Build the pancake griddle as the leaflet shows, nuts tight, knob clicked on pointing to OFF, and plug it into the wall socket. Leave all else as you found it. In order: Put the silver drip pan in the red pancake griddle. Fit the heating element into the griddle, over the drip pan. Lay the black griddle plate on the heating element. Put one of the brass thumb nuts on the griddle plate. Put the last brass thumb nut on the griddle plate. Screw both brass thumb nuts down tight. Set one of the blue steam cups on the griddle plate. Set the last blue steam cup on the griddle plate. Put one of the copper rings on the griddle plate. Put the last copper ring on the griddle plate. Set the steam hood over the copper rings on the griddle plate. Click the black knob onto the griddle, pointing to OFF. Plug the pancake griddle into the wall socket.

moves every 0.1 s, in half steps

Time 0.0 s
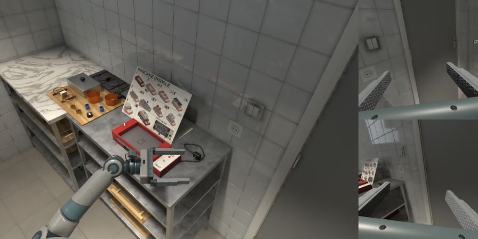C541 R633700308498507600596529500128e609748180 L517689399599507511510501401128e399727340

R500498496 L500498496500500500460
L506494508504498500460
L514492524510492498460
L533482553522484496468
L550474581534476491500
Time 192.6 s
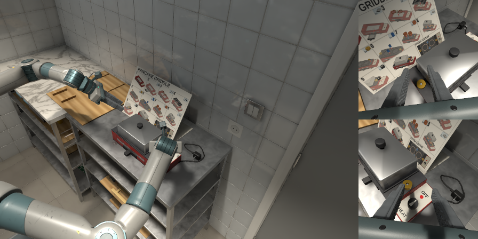C541 R496710444498571570600500503062e460680322 L437699500567571522531500405041e320668527

B508476509
B510467513
B512459516
B514453519
B516447521
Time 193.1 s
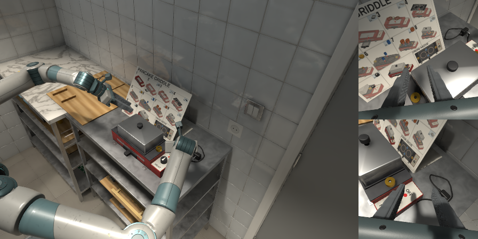C541 R511711446494571570600500508062e480680321 L450699498566571525536500407041e330668520

B518442523
B519438524
B520436525
B521434526
B522434527
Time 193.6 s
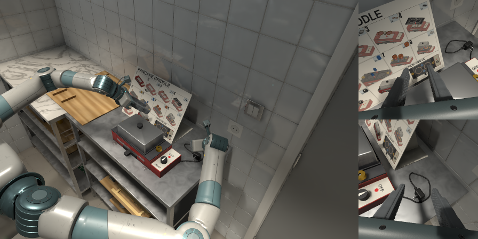C541 R537711450487571569598500518062e516680323 L471699496563571531545500410041e348668507

B521434527
B520436526
B519439524
B518443522
B516448520
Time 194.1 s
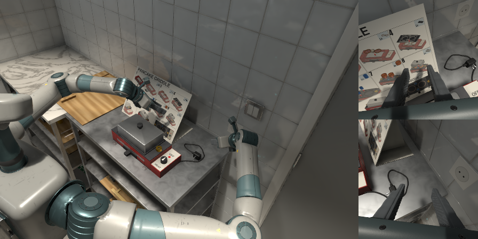C541 R560711457481571568596500527062e552680329 L491699497560571537552500415041e368668497

B514455518
B512462516
B509469513
B507477509
B504485505
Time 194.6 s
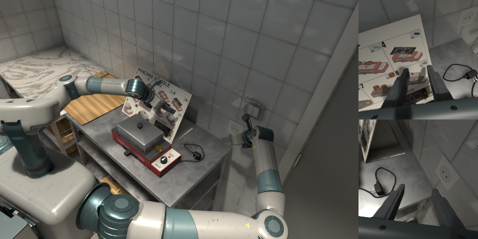C541 R572711461478571567595500531062e572680334 L500699498558571540556500417041e379668491

hold
hold
hold
hold
hold
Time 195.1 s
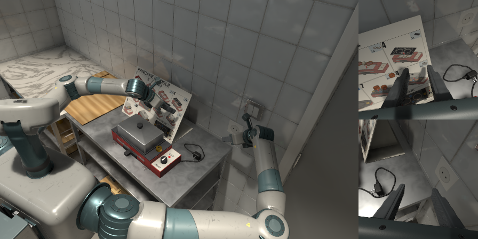C541 R572710461478571567595500531062e574680334 L501699498558571540557500418041e380667491

hold
hold
R496496498
hold
hold
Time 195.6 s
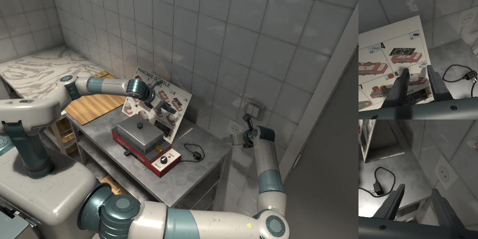C541 R573711461478571567595500531062e574680334 L501699498558571540557500418041e381668491

hold
hold
R484504498500494500500
R468512497500488500500
R444524495500478500500
R426536493500470500500
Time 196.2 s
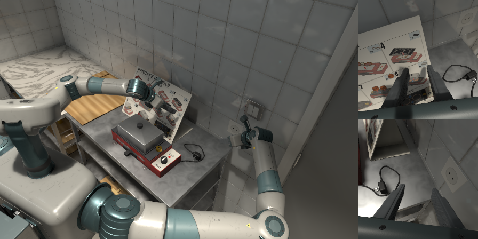C541 R567713461473571565592500539062e574681334 L501699498558571540557500418041e381668491

R412542492500462500500
R406548490500460500500
R404546488502458500500
R404548486500458500500
R406546488500458500500
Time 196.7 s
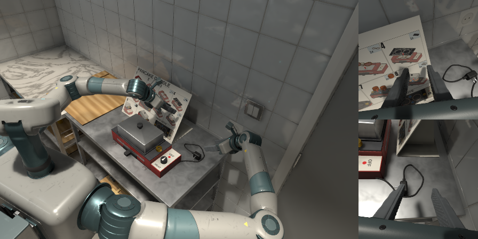C541 R548724459455571555577500563062e573687337 L501699498558571540557500418041e381668491

R410544488500462500500
R426536489500468500500
R442528491500476500500
R466514495500486500500
hold
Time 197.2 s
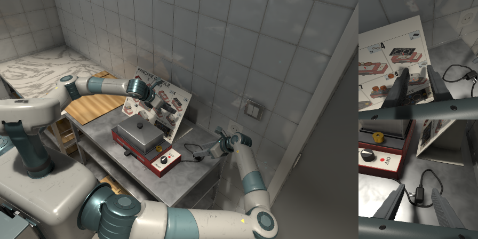C541 R536730457446571545564500577062e571692342 L501699498558571540557500418041e381667491

hold
hold
hold
R494508502
R492520504
R488538506
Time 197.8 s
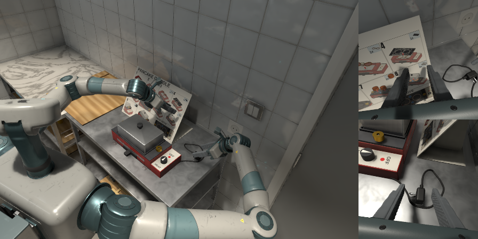C541 R535733458446571545564500577062e571692342 L501699498558571540557500418041e381667491

R486550508
R484552508
R486546508
R488534506
R492520504
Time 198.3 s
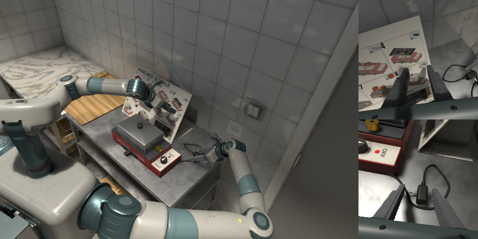C541 R533742460445571545564500577062e570697344 L501699498558571540557500418041e381667491

R494510502500500500500
hold
hold
R498498498500500500475
hold
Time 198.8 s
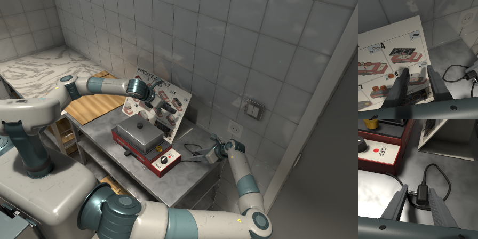C541 R533743460445571545564500577042e569698344 L501699498558571540557500418041e381667491

hold
hold
R498498498500502500500
R500498498500508500500
R502496496500516500500
R506496494500528500500
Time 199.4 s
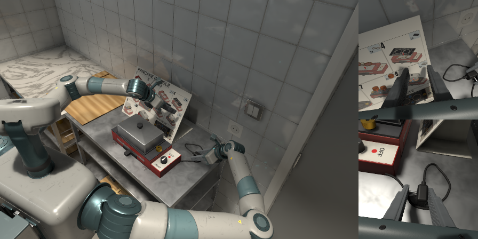C541 R533743460447571547566500575042e569698343 L501699498558571540557500418041e381667491

R508496492500536500500e509480458
R512494490500542498500e509478454
R512494490500544500500
R512494490500546500500
R512496490500546500500
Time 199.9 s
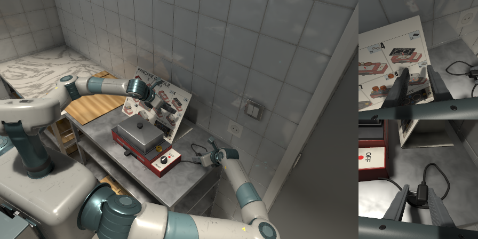C541 R536743458465571561587500549042e571694333 L501699498558571540557500418041e381668491

R510496490500546500500
R510496488500546500500
R510496490500546500500
R512496490502546500500
R514496490502546500500
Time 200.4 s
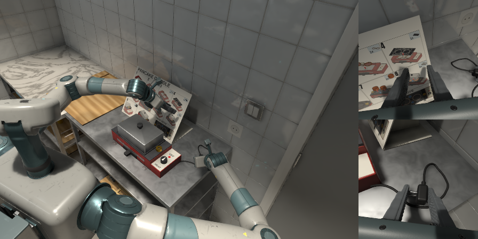C541 R539743456487571569598500518042e571693328 L501699498558571540557500418041e381668491

R514498488500546500500
R512496490500546500500
R512496490500546500500
R512496490500548500500e494524524
R512496488500546500500
